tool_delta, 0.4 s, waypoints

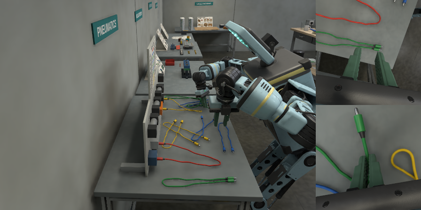R 318 730 1630, 22 96 -19, -63 -1 -78, 5. L 242 482 902, 0 97 25, 100 1 -1, 26. Base. Camera 761, -1 40 91, 100 2 0

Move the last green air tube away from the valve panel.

R497498516502501494495 L500500500 B500500500
